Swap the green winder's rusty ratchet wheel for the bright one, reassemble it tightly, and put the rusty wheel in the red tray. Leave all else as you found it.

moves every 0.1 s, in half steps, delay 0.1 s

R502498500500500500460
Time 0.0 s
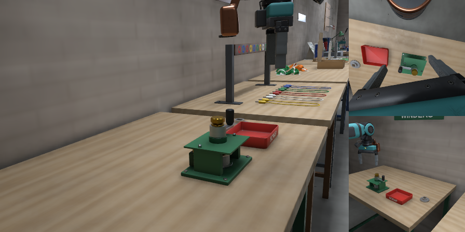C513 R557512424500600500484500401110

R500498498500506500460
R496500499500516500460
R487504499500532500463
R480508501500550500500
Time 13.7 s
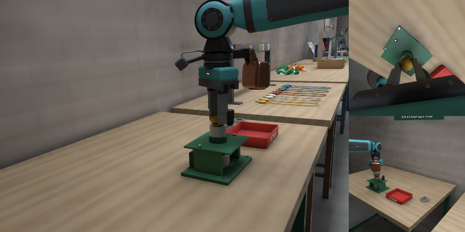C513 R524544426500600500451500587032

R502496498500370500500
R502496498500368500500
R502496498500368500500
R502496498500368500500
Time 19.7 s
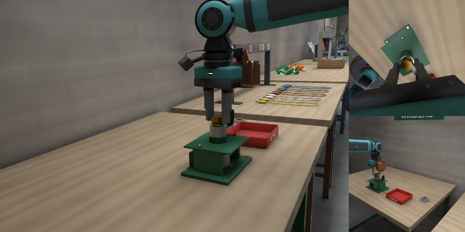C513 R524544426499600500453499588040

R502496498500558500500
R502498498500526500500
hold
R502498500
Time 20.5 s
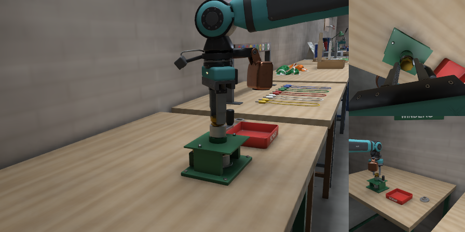C513 R524544426500600500481500598032

R502498500500414500500
R502498500500388500500
R502498500500374500500
R502498498500370500500
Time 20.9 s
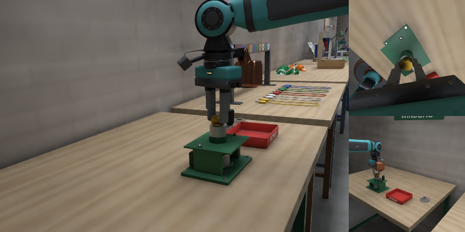C513 R524544426499600500427500568032

R502498498500368500500
R502496498500368500500
R502496498500368500500
R502496498500368500500
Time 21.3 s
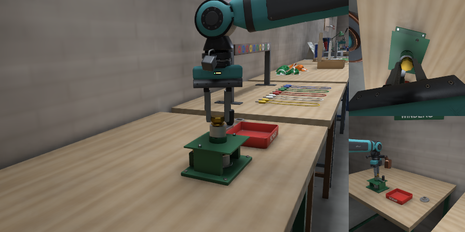C513 R524544426500600500400500492032

R502496498500368500500
R502496500500368500500
R504496499500370500500
R504496499500370500500
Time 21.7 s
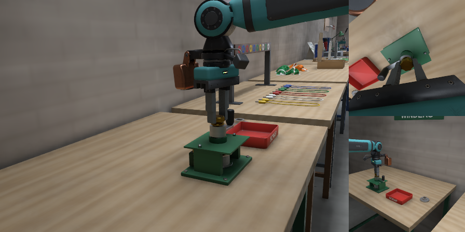C513 R524544426500600499439500421032

R504496499500368500500
R504496499500368500500
R504496499500368500500
R504496499500368500500
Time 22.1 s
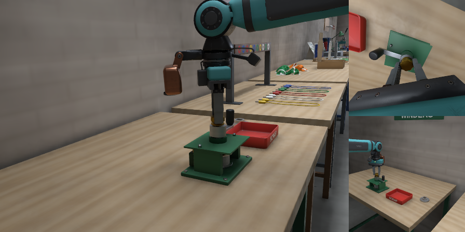C513 R524544426500600500518500402032

R502496500500368500500
R502496500500368500500
R502496500500368500500
R502496500500370500500
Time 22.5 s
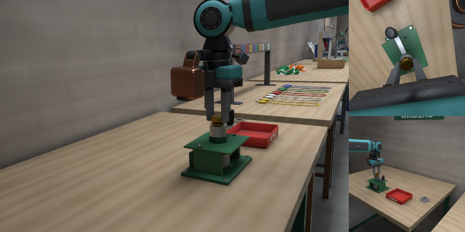C513 R524543426500600500585500448032

R502496500500370500500
R502496500500368500500
R502494500500368500500
R502494500500370500500
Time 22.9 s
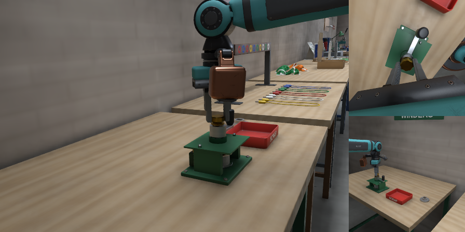C513 R524543426500600500596500528032

R502494500500384500500
R502494500500406500500
R502494500500442500500
hold
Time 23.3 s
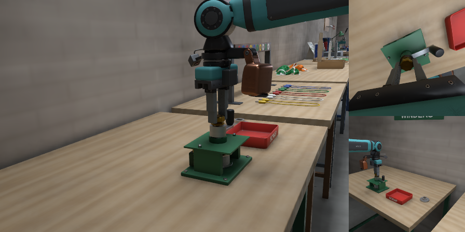C513 R524543426500600501562499578032

R502494500500492500500
hold
hold
R502498500
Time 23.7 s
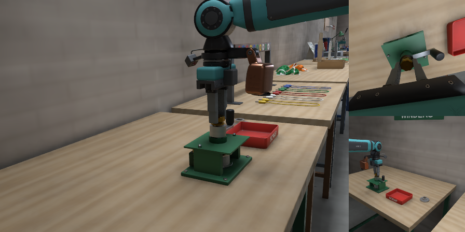C513 R524543426500600501560499580032

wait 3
R502496500500524500510
R502496500500552500508
R502496500500588500500
R502496500500612502500
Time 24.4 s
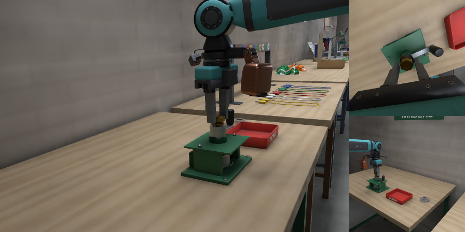C513 R524543426501600501579499561040

R502498498500626502500
R502498498500630502500
R502498498500632500500
R502498500500632500500
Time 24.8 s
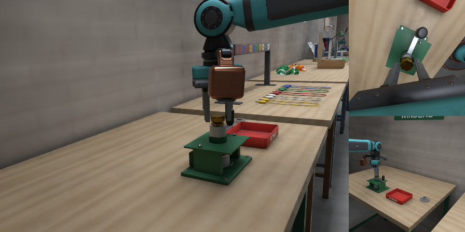C513 R524543426501600501599500484040

R502498500500632500500
R502498500500632502500
R502498498500632502500
R502498498500632502500
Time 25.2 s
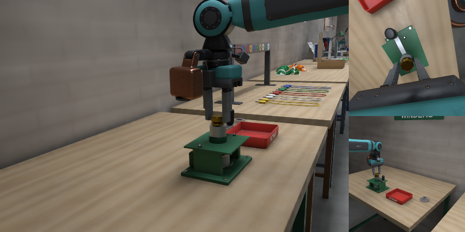C513 R524543426501600500554500416040

R502498498500630500500
R502498498500630500500
R502498498500632500500
R502498500500632500500
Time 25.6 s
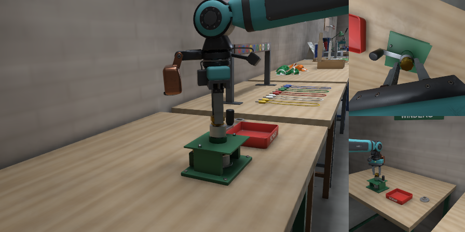C513 R524543426500600499474499403040

R502498500502632500500
R502498500502632500500
R502498498502632500500
R502498498500630500500
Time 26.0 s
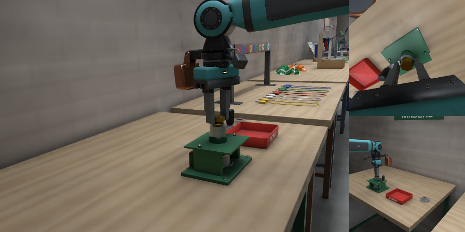C513 R524544426500600499411500455040

R502498498500630500500
R502498500500632500500
R502498500500632500500
R502498500500632500500
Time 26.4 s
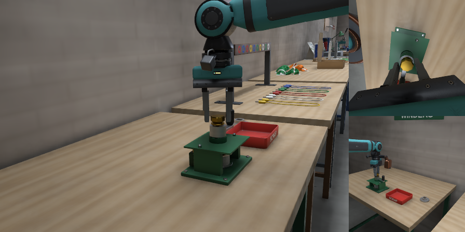C513 R524544426499600499406499535040

R502498498500630500500
R502498498500628498500
R502498498500616498500
R502498500500596498500
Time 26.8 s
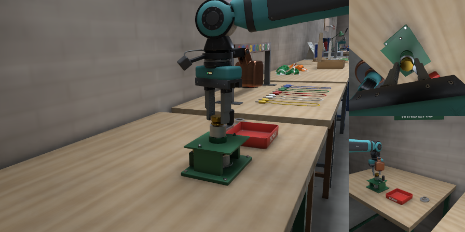C513 R524544426499600500461500592040

R502498500500558500500
R502498500500526500500
hold
hold
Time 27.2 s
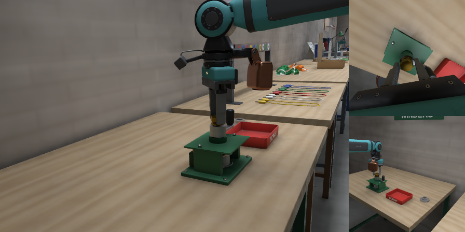C513 R524544426500600500486500599040

hold
R502496498500476500460
R502496498500448500500
R502496500500412500500
R502496500500388502500
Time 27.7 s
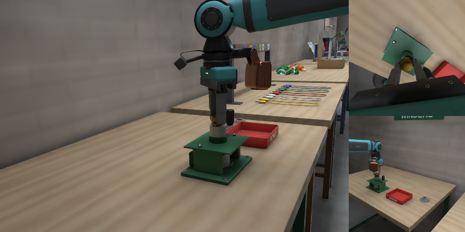C513 R524544426500600500467500594032

R502496500500374502500
R502496500500370500500
R502496500500368500500
R502496500500368500500
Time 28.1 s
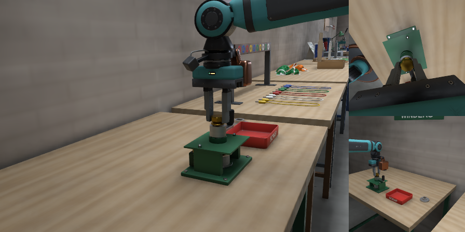C513 R524544426500600500410500543032

R502496500500368500500
R502496500500368500500
R502496500500368500500
R502496500500368500500
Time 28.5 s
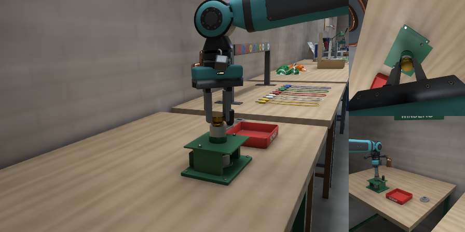C513 R524544426500600499408500461032

R502496500500370500500
R502496500500370500500
R502494500500368500500
R502494500500368500500
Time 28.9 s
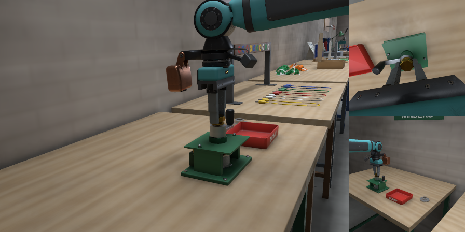C513 R524544426500600500466500406032

R502494500500368500500
R502494500500368500500
R502494500500368500500
R502494500500368500500
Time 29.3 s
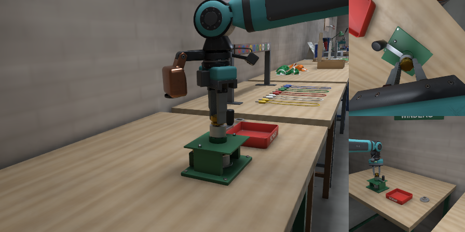C513 R524544426501600500547500412032

R502494500500368500500
R502494500500368500500
R502494500500370500500
R502494500500370500500
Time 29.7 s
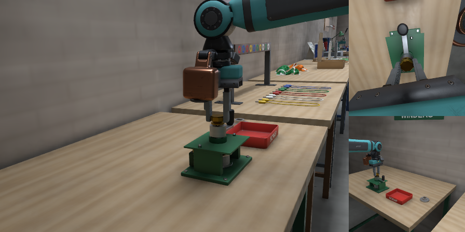C513 R524544426500600500597500476032

R502494500500368500500
R502494500500370500500
R502494500500384500500
R502494500500406500500
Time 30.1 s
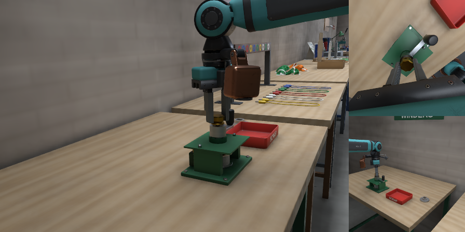C513 R524544426500600501583500555032

R502494500500442500500
R502494500500472500500
hold
hold
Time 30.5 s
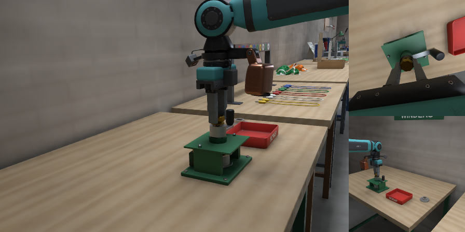C513 R524544426500600501560500580032

hold
R502498500
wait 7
R502496500500524500510
R502494500500550500508
R502494500500582500500
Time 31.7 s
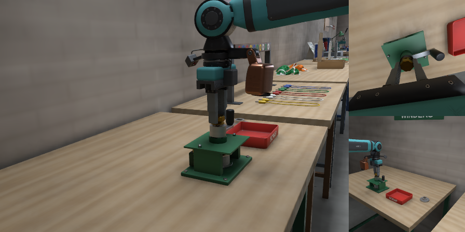C513 R524543426500600501566500575041

R502496498500602500500
R502496498500616500500
R502498498500620500500
R502498500500622500500
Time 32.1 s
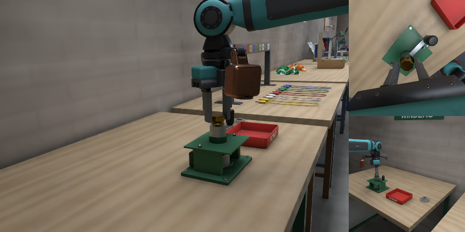C513 R524543426501600501598499521040

R502498500500622502500
R502496500500622502500
R503496497500622502500
R503498497500622500500
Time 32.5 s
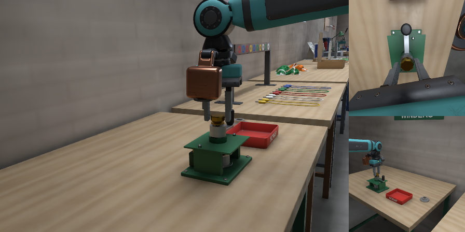C513 R524543426501600500585500447040

R502498498500622500500
R502498500500622500500
R502496500500622500500
R502496498500622500500
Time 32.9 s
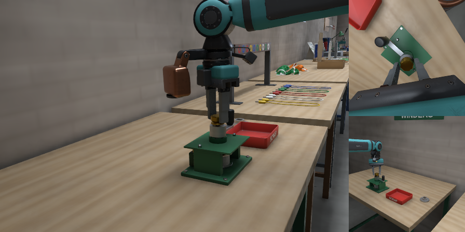C513 R524543426501600499523499403040

R502498498502622500500
R502498498502622500500
R502498500502622500500
R502496500500622500500
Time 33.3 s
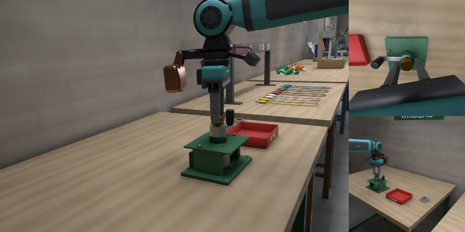C513 R524543426501600499448500415040

R502498498500622500500
R502498498500622500500
R502498498502622500500
R502498500502622500500
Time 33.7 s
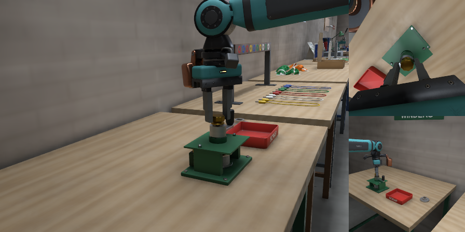C513 R524543426500600499403500475040

R502498500502618500500
R502498500500606500500
R502496498500588500500
R502496498500554500500
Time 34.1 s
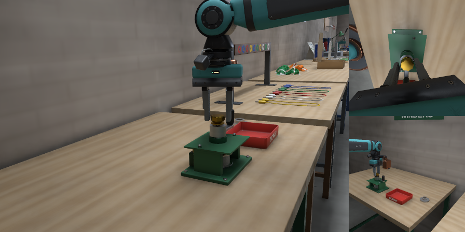C513 R524543426499600500411500545040

R502498498500524500500
hold
R502498500
R502496500500500500500
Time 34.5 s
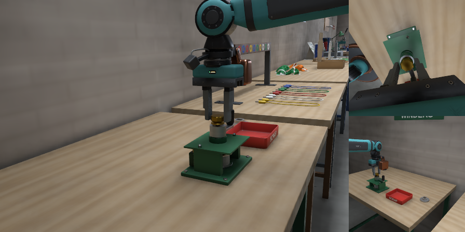C513 R524543426499600500420500560040

hold
hold
R502498498500476500460
R502498498500448500500
R502498498500414500500
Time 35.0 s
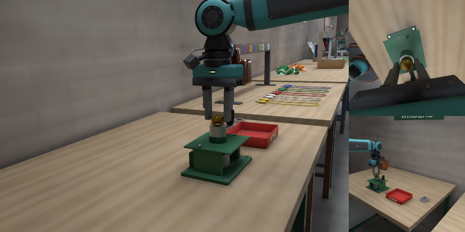C513 R524543426499600500415500553032

R502496498500390500500
R502496498500374500500
R502496498500370500500
R502496498500368500500
